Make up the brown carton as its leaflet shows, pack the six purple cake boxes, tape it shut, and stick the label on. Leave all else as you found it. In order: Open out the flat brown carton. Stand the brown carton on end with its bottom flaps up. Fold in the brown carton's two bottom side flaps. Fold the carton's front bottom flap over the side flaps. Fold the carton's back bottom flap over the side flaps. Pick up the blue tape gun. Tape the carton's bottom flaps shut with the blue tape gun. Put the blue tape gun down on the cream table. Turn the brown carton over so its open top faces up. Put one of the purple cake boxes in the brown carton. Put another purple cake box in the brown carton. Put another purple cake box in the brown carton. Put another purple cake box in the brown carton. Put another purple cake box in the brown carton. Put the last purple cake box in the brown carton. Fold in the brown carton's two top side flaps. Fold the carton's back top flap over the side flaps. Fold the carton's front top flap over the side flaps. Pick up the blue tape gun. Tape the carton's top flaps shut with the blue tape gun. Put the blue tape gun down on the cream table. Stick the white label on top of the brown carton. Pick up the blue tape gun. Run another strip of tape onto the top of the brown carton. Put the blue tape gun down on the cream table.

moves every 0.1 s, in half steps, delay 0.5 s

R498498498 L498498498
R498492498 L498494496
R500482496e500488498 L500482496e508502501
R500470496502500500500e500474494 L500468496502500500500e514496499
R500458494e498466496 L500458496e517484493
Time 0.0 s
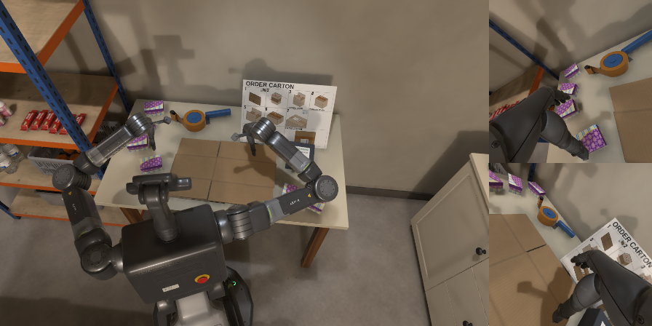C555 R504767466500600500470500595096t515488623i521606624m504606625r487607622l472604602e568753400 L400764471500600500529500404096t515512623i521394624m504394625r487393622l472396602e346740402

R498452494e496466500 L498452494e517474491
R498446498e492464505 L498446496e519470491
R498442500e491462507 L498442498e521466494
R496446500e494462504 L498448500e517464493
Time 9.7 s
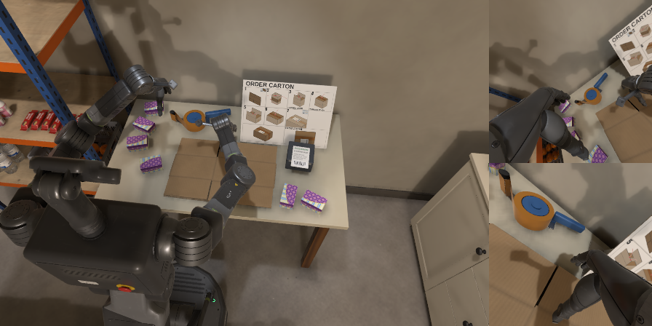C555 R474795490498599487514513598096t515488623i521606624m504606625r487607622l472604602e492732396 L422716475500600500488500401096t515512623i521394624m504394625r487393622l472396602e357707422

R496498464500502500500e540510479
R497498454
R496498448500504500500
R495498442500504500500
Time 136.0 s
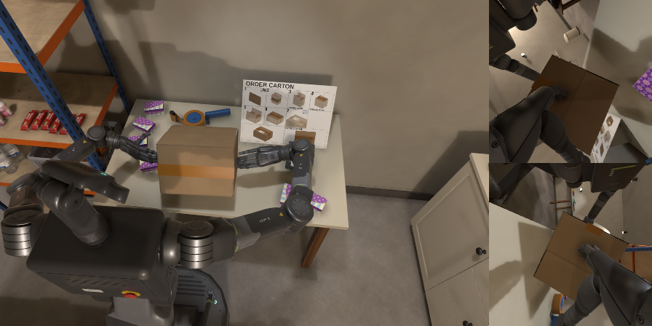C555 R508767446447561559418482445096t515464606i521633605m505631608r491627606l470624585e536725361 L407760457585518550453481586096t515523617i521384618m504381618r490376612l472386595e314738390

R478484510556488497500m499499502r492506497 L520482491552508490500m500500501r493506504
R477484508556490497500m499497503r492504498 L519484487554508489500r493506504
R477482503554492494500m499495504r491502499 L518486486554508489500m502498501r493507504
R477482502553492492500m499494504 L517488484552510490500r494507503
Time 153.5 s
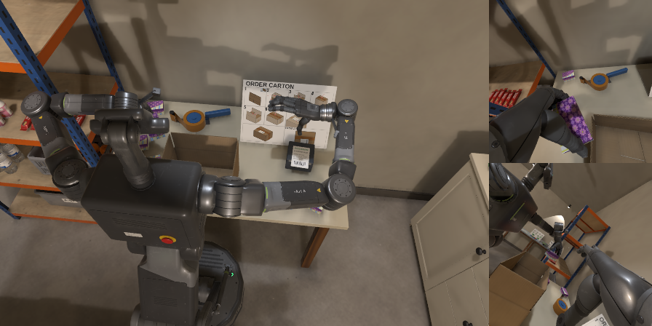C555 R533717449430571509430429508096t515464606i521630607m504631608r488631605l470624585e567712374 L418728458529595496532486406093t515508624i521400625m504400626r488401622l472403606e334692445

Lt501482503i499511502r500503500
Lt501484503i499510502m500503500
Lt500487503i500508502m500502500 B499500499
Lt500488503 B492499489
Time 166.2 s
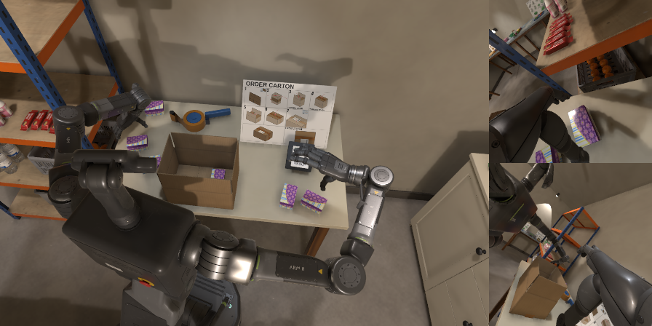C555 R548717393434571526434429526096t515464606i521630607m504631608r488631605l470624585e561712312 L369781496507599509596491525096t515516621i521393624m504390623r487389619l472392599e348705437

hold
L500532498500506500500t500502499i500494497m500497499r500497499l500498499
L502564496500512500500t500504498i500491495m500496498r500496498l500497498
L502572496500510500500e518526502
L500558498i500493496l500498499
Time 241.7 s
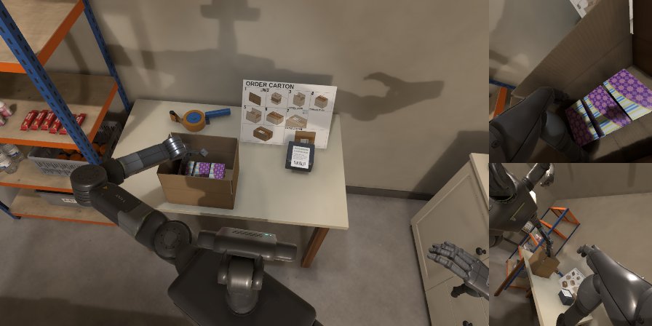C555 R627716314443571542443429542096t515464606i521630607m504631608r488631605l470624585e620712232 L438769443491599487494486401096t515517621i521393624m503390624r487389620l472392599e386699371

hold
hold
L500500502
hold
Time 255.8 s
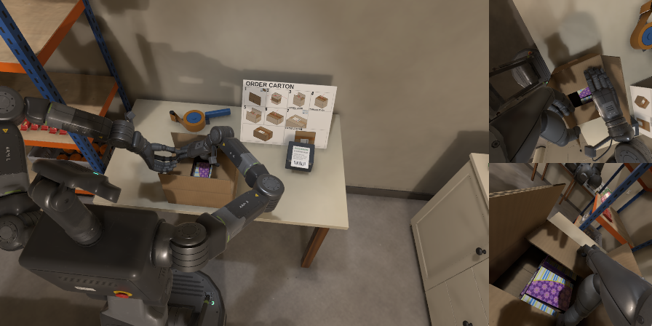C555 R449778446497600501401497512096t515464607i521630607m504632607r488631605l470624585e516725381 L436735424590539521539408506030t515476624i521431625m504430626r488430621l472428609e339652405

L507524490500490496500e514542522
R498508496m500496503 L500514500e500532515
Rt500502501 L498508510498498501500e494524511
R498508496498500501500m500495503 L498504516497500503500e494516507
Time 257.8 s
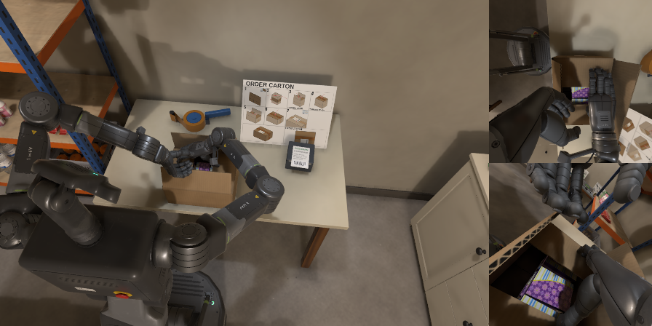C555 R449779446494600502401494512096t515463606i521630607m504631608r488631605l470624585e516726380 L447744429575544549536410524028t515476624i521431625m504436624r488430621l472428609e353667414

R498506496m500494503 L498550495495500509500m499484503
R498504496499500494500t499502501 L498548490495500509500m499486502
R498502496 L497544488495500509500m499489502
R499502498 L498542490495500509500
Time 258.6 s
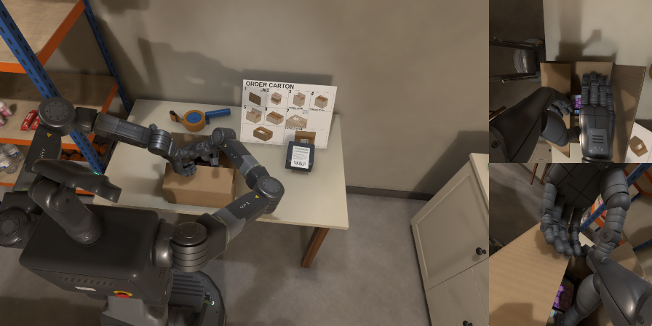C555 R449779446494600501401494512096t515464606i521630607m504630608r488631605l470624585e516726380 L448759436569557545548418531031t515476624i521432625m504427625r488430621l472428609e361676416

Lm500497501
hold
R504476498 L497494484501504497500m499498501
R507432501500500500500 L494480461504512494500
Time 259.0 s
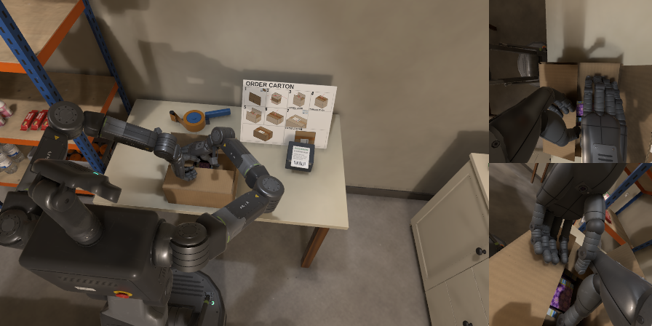C555 R449779446495600501401494512096t515464606i521630607m504630608r488631605l470624585e516726380 L448765435566562543552421534032t515476624i521431625m504427626r488430621l472428609e363680417

R509396505501500502500m500499500 L490470443505518491500m499498501
R511386504500500504500t500499499m500504497 L488468435506520489500
R514386507500502504500 L488470435506520489500m500501499
R522394510499506503500m500503498 L490474434505518487500m501503499
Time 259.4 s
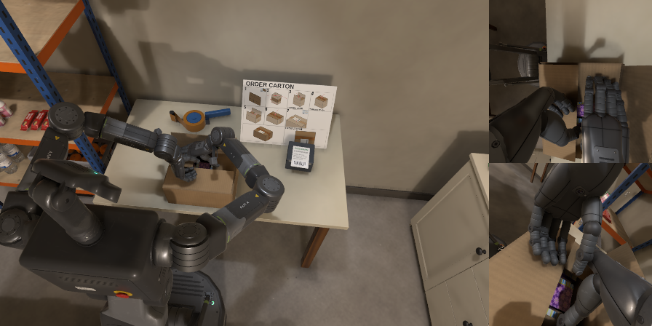C555 R449779446495600501401495512096t515464606i521630607m504630608r488631605l470624585e516725380 L448765435566561543551421533031t515476624i521431625m504428626r488430621l472428609e363680417

R545418522499520503500 L497494429506514484500i500498500m501503499e486514504
R573456531500536500500m500501500 L505520423509508481500e497556512
R594482539499548498500 L515540432509504481500e511578515
R599494541498550496500 L521552449505502482500
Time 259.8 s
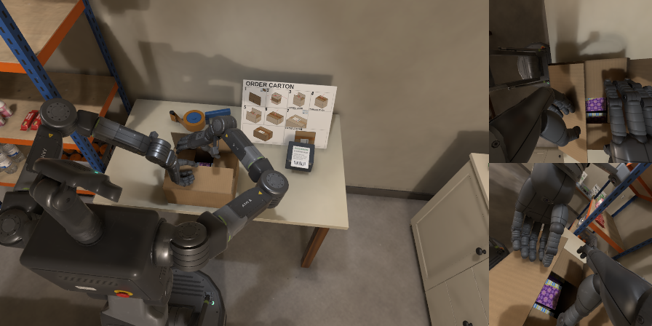C555 R452758447493600501401493512096t515465607i521630607m504628609r488631605l470624585e519717381 L447759424575556536550417524031t515476624i521433625m503427627r488430621l472428609e357674416

R585512534498544496500 L523556474505500487500i500501500e514592507
R558538518498532496500 L522556495503500492500e507594501
R529556502499518498500 L517542510502500495500
R508554494 L511518524
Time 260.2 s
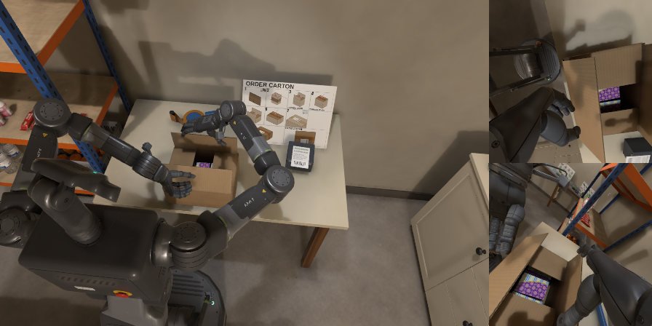C555 R461745451492600502404492526096t515464607i521630607m504630608r488631605l470624585e523711379 L447759411583546532543411516031t515476624i521430625m504430626r488430621l472428609e355678417

R497552479501502497500 L502512519
R496520471
R494502468 L497498499
R492498468
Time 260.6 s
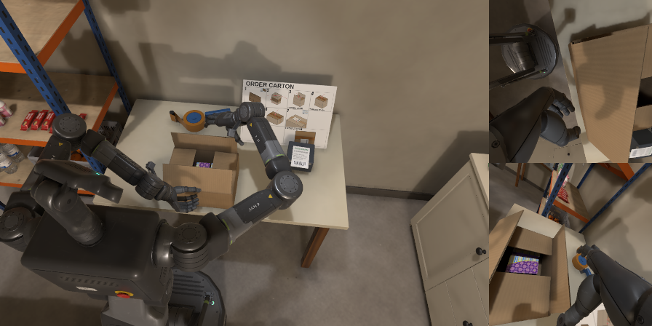C555 R480749458495600502417495556096t515464607i521630607m504630608r488631605l470624585e528711373 L453771405587537533534407513030t515476624i521431625m504430626r488430621l472428609e358700419

R493500470
R494502472
R493506470i502499501
R494508468
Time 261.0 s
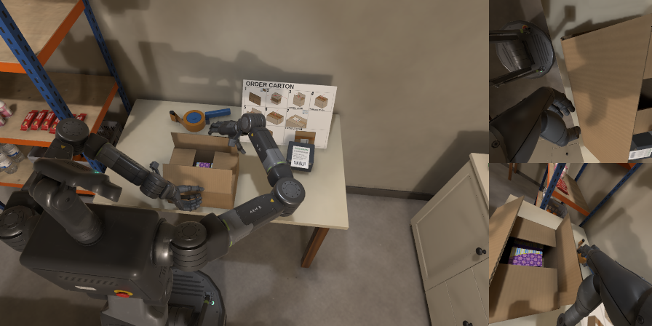C555 R480757455496600503418495558096t515464607i521630607m504630608r488631605l470624585e530714370 L454774408587536534533407513030t515476624i521431625m504430626r488430621l472428609e357701419

R493512466i504498502
R493516466i504497503
R493520466i505495503
R493524466i505495504
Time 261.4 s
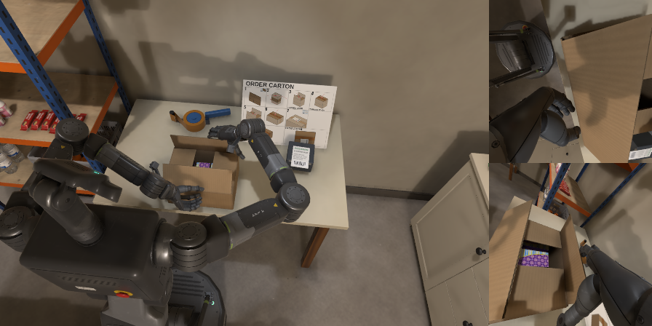C555 R479758449496600503419495558096t515464607i519631606m504630608r488631605l470624585e533713364 L454774408587536534533407513030t515476624i521431625m504430626r488430621l472428609e357701419

R492528467i506494505
R492534468i506493506
R494538472i506492506
R494542476
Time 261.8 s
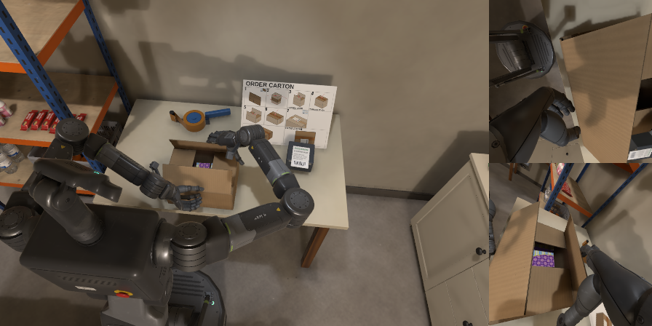C555 R479760443495600504419494559096t515464607i518633604m504630608r488631605l470624585e536714359 L454774408587536534533407513030t515476624i521431625m504430626r488430621l472428609e357701419

R495544480i503492505
R496546486
R499544492i500494504
R498542496i500496504
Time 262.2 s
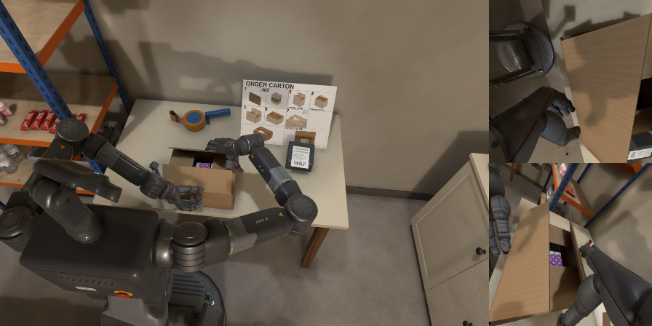C555 R478764438494600504419493558096t515464607i520632605m504630608r488631605l470624585e537714356 L454774408587536534533407513030t515476624i521431625m504430626r488430621l472428609e357701419

R500532500
Ri498498502
Ri497499501
Ri496499500
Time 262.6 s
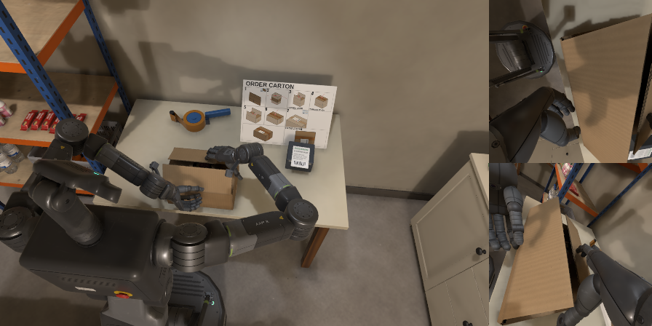C555 R477773434494600504419493558096t515464607i526628608m504630608r488631605l470624585e537717353 L454774408587536534533407513030t515476624i521431625m504430626r488430621l472428609e357701419

Ri495500500 Lt500501500i500499500l500499500
R502482510i495500500 L491492495t500506500i500493500m500494500r500494500l500494500
R506452524i494500500 L480484489t500512500i500488500m500489500r500488500l500488500
R508428532i494500500 L469476485t500516500i500484500m500484500r500484500l500484500
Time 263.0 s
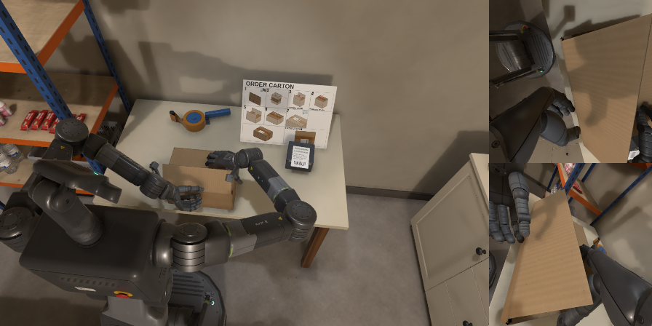C555 R477778434494600504418493557096t515464607i527627609m504630608r488631605l470624585e537718353 L454774408587536534533407513030t515476624i521431625m504430626r488430621l472428609e357701419

R507420534i495499500 L467474484t500518500i500483500m500483500r500484500l500485498
R507418534i497499500 L468474482t500518500i500483500m500483500r500484500l500487496
R506418532i501501499 L469474481t500518499i500484500m500483499r500482500l500488495e482482499
R496420539503500501500i503502499 L473450488503504501500t500517497i500484497m500483498r500485499l500487494e484452498
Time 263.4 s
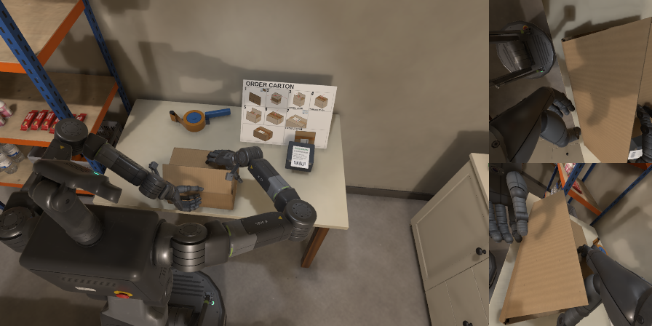C555 R478773436495600504418494557096t515464607i523629608m504631608r488631605l470624585e537717355 L452772407587536534534407513042t515481624i521424625m504425626r488424622l472422610e356700419

R476422554507498501500 L478408501509508505500t500516494i500484494m500482495r500483495l500487492e484408494
R463424565511498500500 L483378510512512508500t500515492i500484490m500486493r500488494l500486491e478382486
R460426566513500499500 L483372512514514507500t499514492i500485491m500488492r500486492l499486489e473380475
R459426564513500501500 L474380520521524513500t497509495i500488492m500492494r500490494e461380463
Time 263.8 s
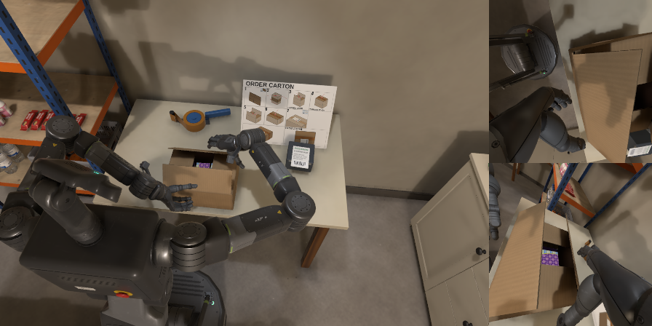C555 R480757443496600503418495557096t515464607i518628608m504630608r488631605l470624585e536713360 L446767404587536534533407513087t515504624i521402626m504403626r487402622l472404607e350697419

R459424564513500501500 L462392532534536522500t500504497i500496497
R461424564513500501500 L450422544543548531500l500498498
R461426564513498499500 L444458551547554536500i500501500m500499500
R460426566513498499500 L444480567548558540500
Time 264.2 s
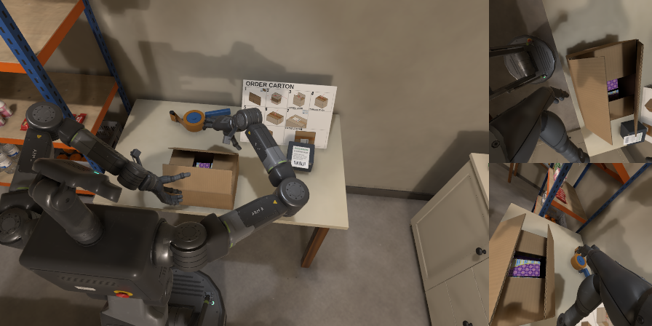C555 R474742456495599509418491556096t515464607i521630607m504630608r488631605l470624585e530709372 L442745405588537530538408503096t515524617i521383618m504383618r487384616l472387596e345675416

R460426566513500501500 L446490581547558542500e464474474
R471444548 L454492597542552540500e477482482
R487472519506500499500 L462492611537546538500e490492491
R498492501 L472494618531540534500e503500501
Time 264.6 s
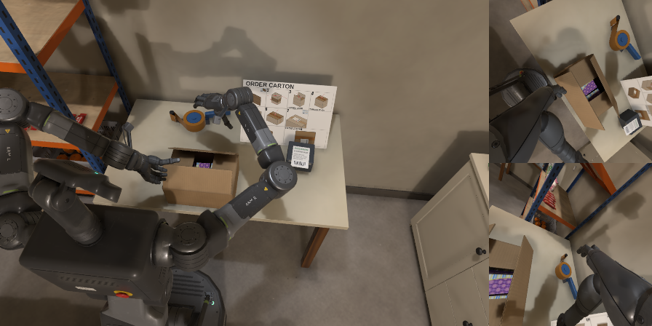C555 R466726470495598518418486555096t515464607i521630607m504630608r488631605l470624585e520704384 L432730413586549514551422464096t515528614i521379615m504378615r487378612l471382591e335657407

L478496622526536534500
L480494621524534535500
L479496624524532535500
L481504618522532534500
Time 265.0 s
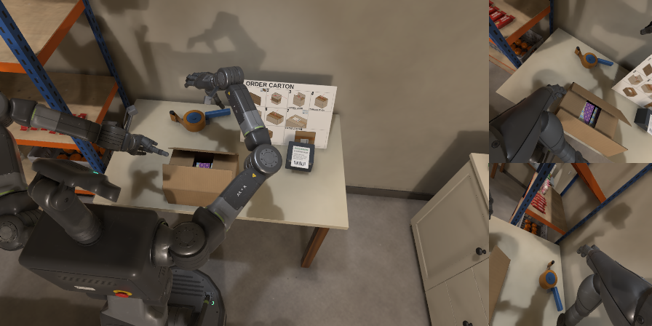C555 R460715481494597523417482554096t515464607i521630607m504630608r488631605l470624585e512698391 L423729430573568502548450428096t514528614i521379614m504378615r487378612l471381591e330653403

L482518616520530535500e545530526
L484542597517524528500e537552534
L489570573513518520500e527570536
L492592550510512513500
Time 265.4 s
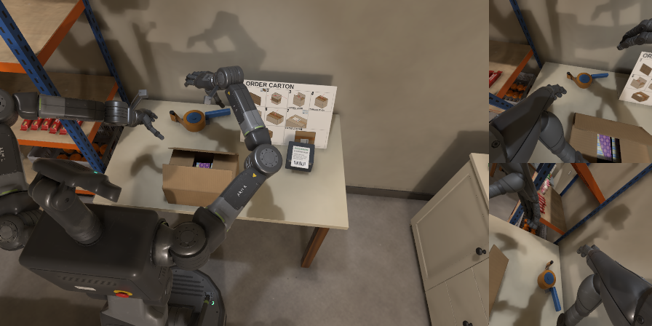C555 R460715481495597524417482553096t515464607i521630607m504630608r488631605l470624585e512698391 L417729459551586499534478408096t514528614i521379614m504378615r487378612l471381591e332655406

L494600531506506508500e519578529
L496604521504504505500e513584525
L497608519503502503500
L496606521503502503500
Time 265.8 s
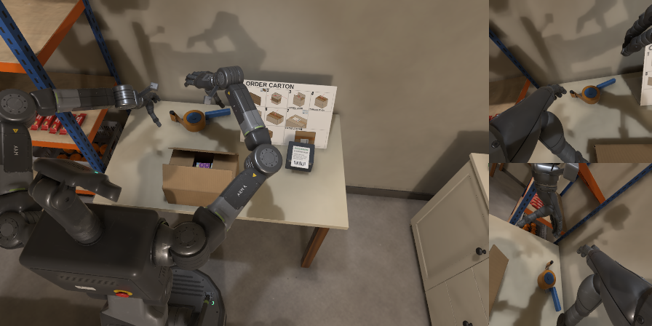C555 R460715481495597524417482553096t515464607i521630607m504630608r488631605l470624585e512698391 L413735479534594501520493402096t514528614i521379614m504378615r487378612l471381591e338661410

Re496502502 L496604521504504505500e525586513
L498578514e514576507
Re500494500 L500536504
hold
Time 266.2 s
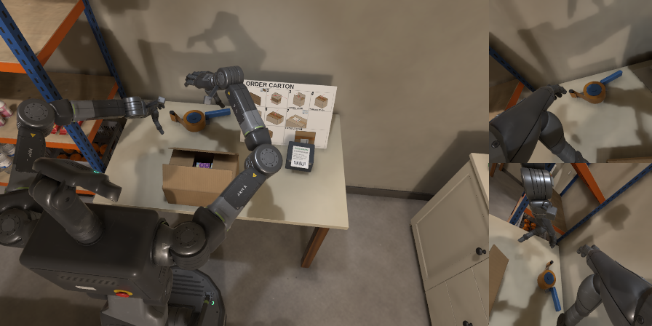C555 R460715481495597525417482553096t515464607i521630607m504630608r488631605l470624585e512698391 L411756486528596502515498401096t514528614i521379614m504378615r487378612l471381591e342677416

R498494496500500500500 L498494496
hold
hold
B503498500
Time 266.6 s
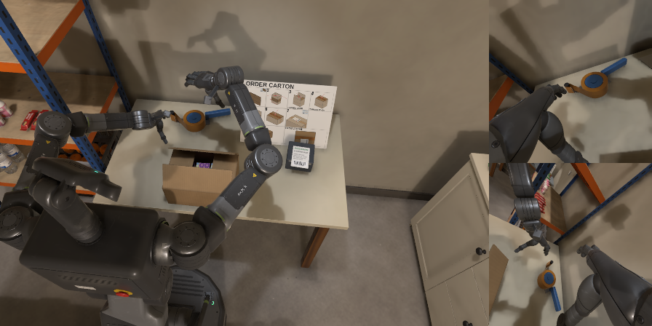C555 R460716481494597524417482553096t515464607i521630607m504630608r488631605l470624585e512699391 L411775490526597503513500401096t514528614i521379614m504378615r487378612l471381591e346693419

B512494500
R500500500 B524488499
B535482499
B543478499
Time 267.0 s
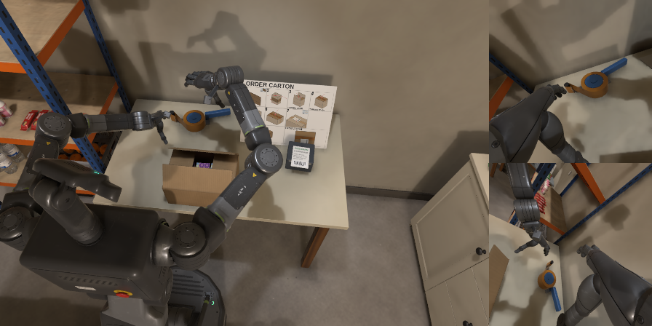C555 R460715481494597524417482553096t515464607i521630607m504630608r488631605l470624585e512697391 L411775490526597504513500401096t514528614i521379614m504378615r487378612l471381591e346694419

B549475498
B549475498
B547476498
L497494493500500500500 B541479499
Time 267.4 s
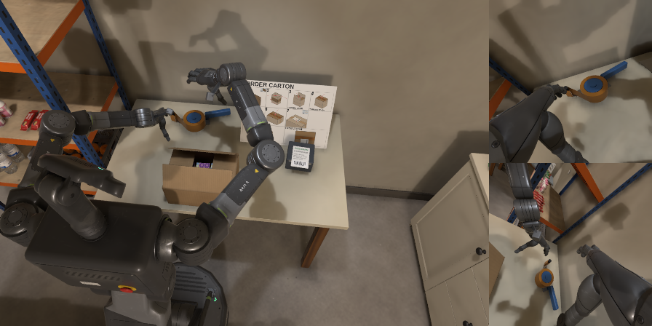C555 R465715488495597525417482553096t515464607i521630607m504630608r488631605l470624585e518698400 L416775498526596504513501401096t514528614i521379614m504378615r487378612l471381591e352695427

B533483499
B522489500
hold
hold
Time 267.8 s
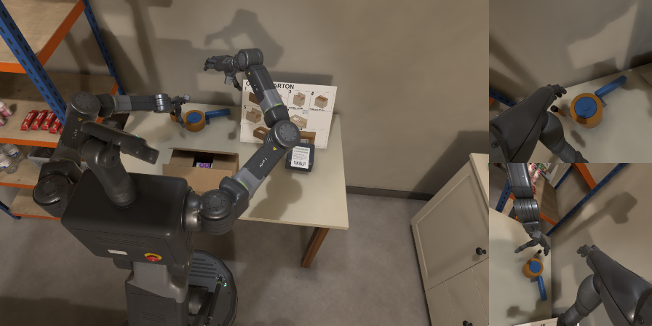C555 R479716507494597524418482554096t515464607i521630607m504630608r488631605l470624585e528698414 L429776517526597503513500401096t514528614i521379614m504378615r487378612l471381591e362695442

hold
hold
hold
hold
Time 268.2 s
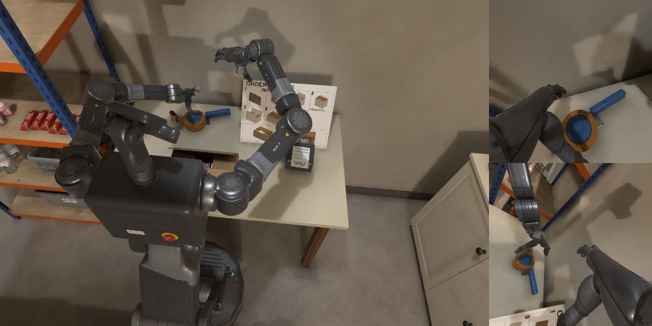C555 R487716519494597524418482554096t515464607i521630607m504630608r488631605l470624585e538697427 L438776529526597503512500401096t514528614i521379614m504378615r487378612l471381591e370694457

hold
hold
hold
hold
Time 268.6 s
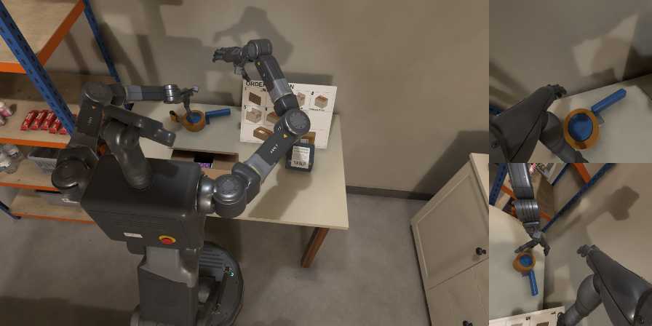C555 R485715517495597525418482554096t515464607i521630607m504630608r488631605l470624585e537698427 L436775527526597503512500401096t514528614i521379614m504378615r487378612l471381591e371694456

hold
L497534497t501496503i500505503m500505503r500505503l500504504
L494568496t501493504m500503501
L494578496500498500500t500499501i500502502m500502501r500502502l500501501e509564496
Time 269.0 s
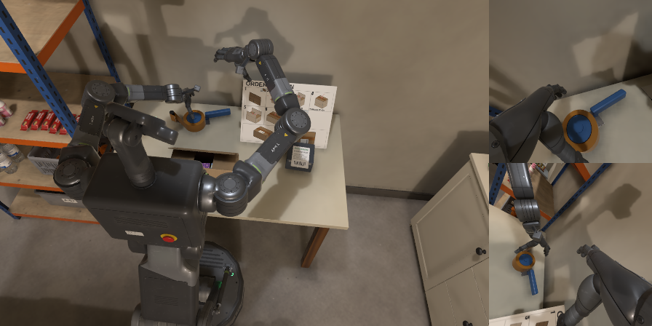C555 R486715518495597524418482554096t515464607i521630607m504630608r488631605l470624585e537698427 L437775528526597503512500401096t514528614i521379614m504378615r487378612l471381591e371694456

L495564498t500497501i500501500m500501500r500501501l500501501e509564496
L496556495t500487505i500508503m500505502e506560493
L498546496t500500501i500501501m500501502e507554492
L498540496t500495502i500504502m500501501e509544491
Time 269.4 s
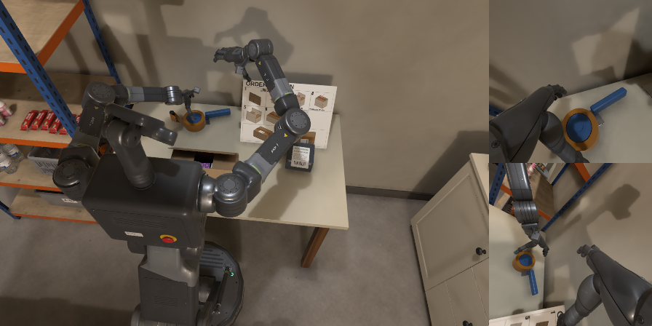C555 R486715518495597524418482554096t515464607i521630607m504630608r488631605l470624585e537698427 L436780527526597503512500401096t515526615i521381616m504380617r487380613l471383593e371696456

L498536496t500507497i500496499m500498500
L497524499
Li500497499
hold
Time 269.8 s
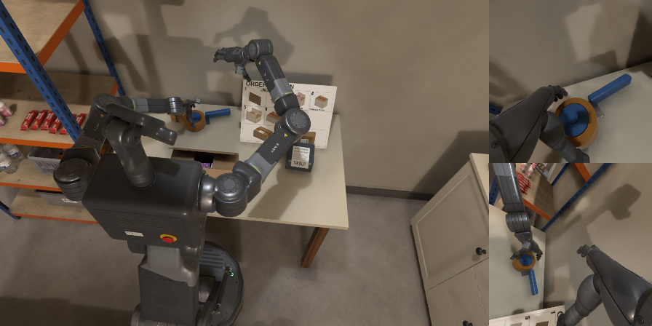C555 R486715518495597524418482554096t515464607i521630607m504630608r488631605l470624585e537698427 L436795527526597503513500401096t515516620i521387619m504384619r487382615l471385594e373711455

hold
Li500501500
hold
Li500502500
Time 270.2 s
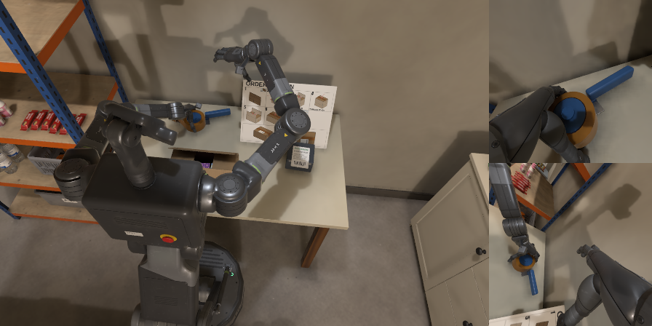C555 R486715518495597524418482554096t515464607i521630607m504630608r488631605l470624585e537697427 L436800527526597503513500401096t515523617i521382618m504382619r487382615l471385594e375716454

L498496496
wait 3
Lt500495503i500498499m500505503r500505503l501505504
hold
Li500498499m500505503r500505503l500505504
Lm500505503r500505503l500505503
Lm500505503r500505503l500508505
Lt500499501m500500499r500505503l500506504
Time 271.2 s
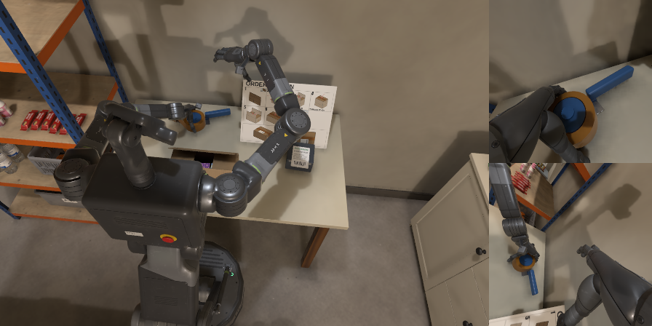C555 R486715518495597524418482554096t515464607i521630607m504630608r488631605l470624585e537697427 L436800527526597503513500401096t515523617i521383617m504382619r487382615l471385595e374715454

Lt500495503m500499499r500505502l500502502
Lr500505501l500501501
Lt500493503r500505500l500503502
Lt500498501r500497499l500502501
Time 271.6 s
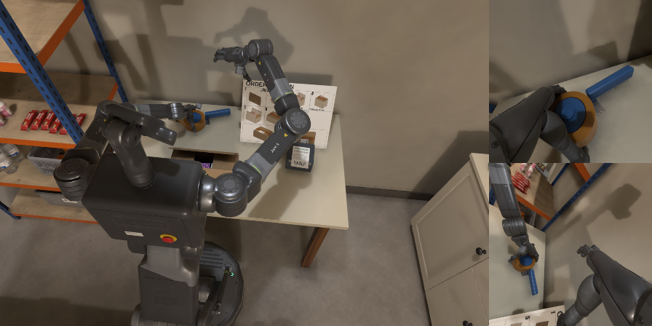C555 R486715518495597524418482554096t515464607i521630607m504630608r488631605l470624585e537697427 L435800527526597504513500401096t515518620i521381616m504388623r488390620l472394601e374715454

Lt500483504i500506503m500505501r500495498l500494496
Lt501466505i500514505m500509502
Lt501455502i499519506m500514502r500500499
Lt501462501i499518505m500516502r500505502
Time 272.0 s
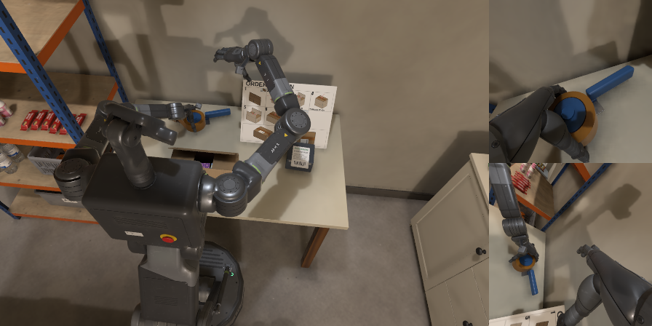C555 R486715518495597524418482554096t515464607i521630607m504630608r488631605l470624585e537697427 L436800527526597503513500401096t515514622i521381616m504387622r487394621l472399604e374715454

Li499518506m500518502r500504501
Li499519506
hold
Lt500467501m501519503
hold
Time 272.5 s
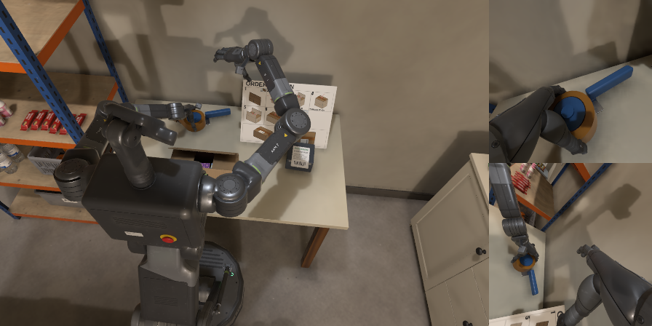C555 R486715517495597524418482554096t515464607i521630607m504630608r488631605l470624585e537697427 L436800527526597503513500401096t515502625i521385617m504387622r487390619l472392600e374715454

L497484499
L499458498
L500434500
L499424498
L500414491499496498500
L502392486497488493500t499466501i500518506m501519502r501503501
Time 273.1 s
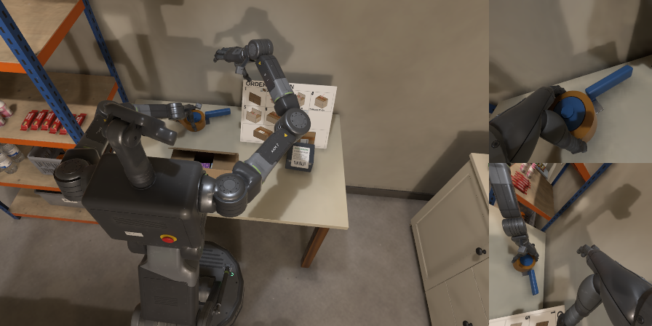C555 R486715518495597524418482554096t515464607i521630607m504630608r488631605l470624585e537698427 L435800527526597503513500401096t515503625i521385617m504387622r487392620l472392600e374715454

L511382471495480489500
L518384452493472485500
L525390438491468484500
L528392430491466484500
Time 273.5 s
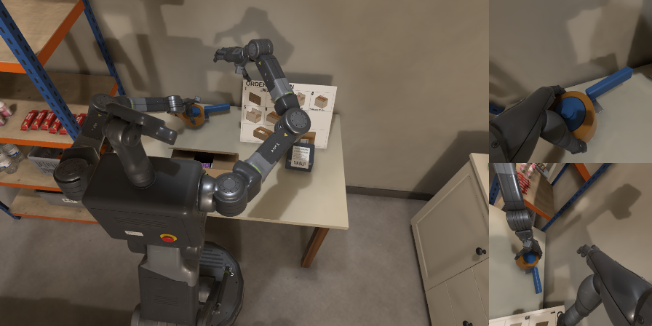C555 R486715518495597524418482554096t515464607i521630607m504630608r488631605l470624585e537697427 L435786527526597504515500401096t515503625i521385617m504387622r487392620l472392600e369706456

L528396428493466484500e500444496
L528400428493466484500e506446495
L528402428491466484500e513448494
L530402427491466484500t502467501i499518505e516448493
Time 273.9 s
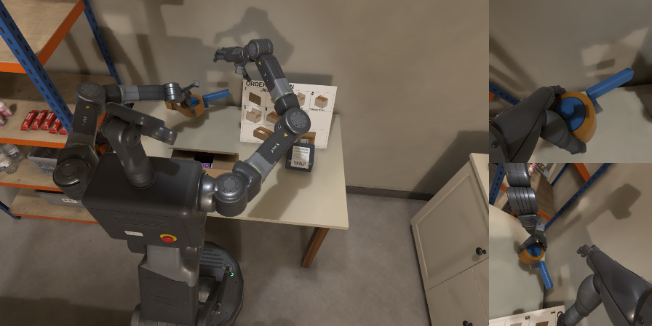C555 R486715518495597524418482554096t515464607i521630607m504630608r488631605l470624585e537697427 L439765520533594505530494405096t514503625i522385618m504387622r487392620l472392600e365696456

L528402428493468484500
L528406430493468484500
L521426444494476487500
L511462471498488495500
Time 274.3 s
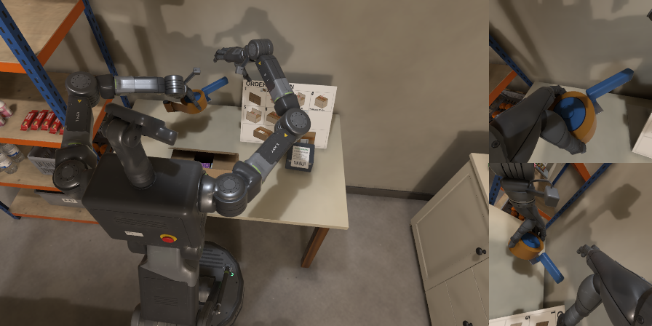C555 R486715518495597524418482554096t515464607i521630607m504630608r488631605l470624585e537697427 L446742504543590509554483417096t513503625i522385618m504387622r487392620l472392600e364681454

hold
hold
hold
hold
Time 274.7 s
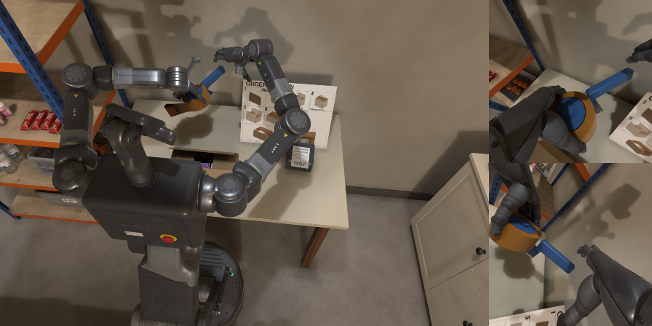C555 R486715518495597524418482554096t515464607i521630607m504630608r488631605l470624585e537698427 L451725492549586515567474431096t514503625i521385618m504387622r487392620l472392600e367673453

Lt502467501i498518505m500520502r500504502
B493504500
B481511499
Lr501499500 B468518499
